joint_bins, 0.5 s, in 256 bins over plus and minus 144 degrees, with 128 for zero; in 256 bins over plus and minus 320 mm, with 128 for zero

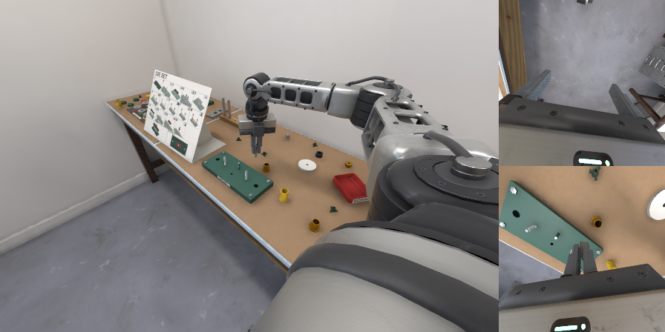R joints 78 71 -80 84 -94 88 51, 449 -455 897, 0 -1 -100, -62 -78 1, 7. L joints 134 35 -113 86 124 -97 46, 449 187 1144, 0 0 -100, 0 100 0, 110. Torso joints 384. Base. Head -46 40. Camera 99 -61 1266, 53 -55 -64, -72 -70 0

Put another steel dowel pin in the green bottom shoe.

126 117 125 123 126 124 159 0 128 128 128 128 128 128 128 255 128 128 128 128 128 128
